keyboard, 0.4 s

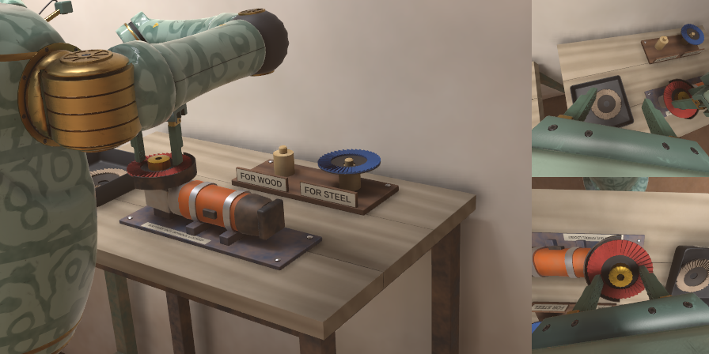R -228 524 1422, 0 100 0, -92 0 39, 64. L -368 436 1574, 55 79 27, 44 0 -90, 80. Base. Camera 645, -3 38 93, 100 7 0

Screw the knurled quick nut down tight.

R> f1 q52
